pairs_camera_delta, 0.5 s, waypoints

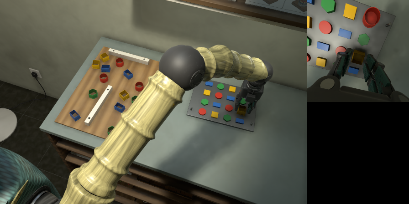R 398 16 1252, -1 57 82, 96 24 -15, 43. Base. Camera 1091, 1 -57 -82

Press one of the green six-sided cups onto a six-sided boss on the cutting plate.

position x=-58 y=-13 z=-26 rotation rx=+0.1 ry=-0.8 rz=-1.1 grip=+5 | base forward=+0 left=+0 turn_left=+0.0
